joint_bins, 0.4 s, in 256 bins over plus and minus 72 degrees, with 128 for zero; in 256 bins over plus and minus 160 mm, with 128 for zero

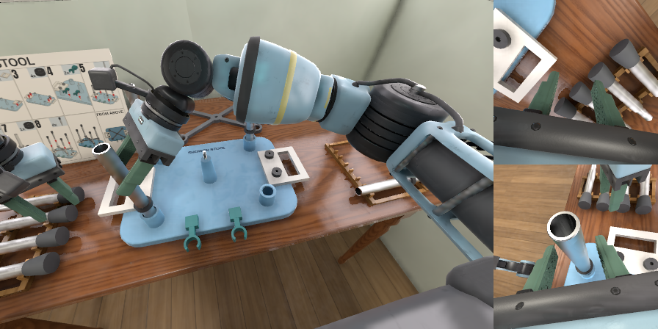R joints 124 11 -79 83 119 -62 134, 490 138 188, -27 71 -65, 93 37 1, 52. L joints 130 57 -89 106 -86 94 -102, 517 299 109, -1 0 -100, -48 88 0, 45. Torso joints 246. Base. Camera 239 -19 445, 65 -16 -74, -24 -97 0

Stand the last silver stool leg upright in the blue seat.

136 139 131 133 130 116 132 120 128 128 128 128 128 128 128 104 128 128 128 128
